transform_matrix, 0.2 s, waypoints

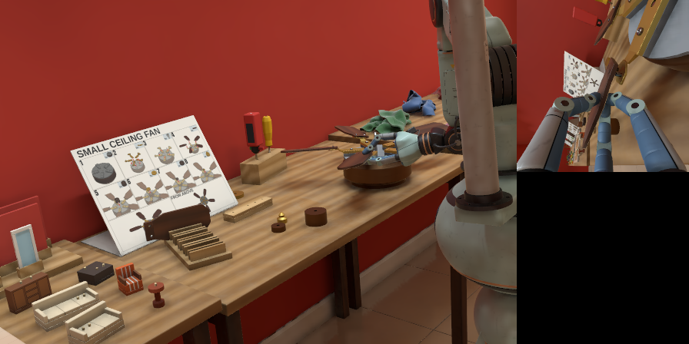R 460 -245 131, 92 34 -21, -28 15 -95, 0, tips 0 -10 146, 5 4 146, -3 6 144. Base. Camera -493 1152 617, 68 -68 -29, -73 -68 -11
matrix: 0.288 -0.279 0.916 0.460 -0.928 0.154 0.339 -0.245 -0.235 -0.948 -0.214 0.131; gripper: 0.000; thumb: 0.000 -0.010 0.146; index: 0.005 0.004 0.146; middle: -0.003 0.006 0.144
base: 0.000 0.000 0.000

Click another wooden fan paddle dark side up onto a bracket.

matrix: 0.289 -0.279 0.916 0.459 -0.928 0.154 0.339 -0.246 -0.236 -0.948 -0.214 0.126; gripper: 0.051; thumb: 0.000 0.026 0.117; index: -0.033 -0.020 0.098; middle: 0.032 -0.019 0.101
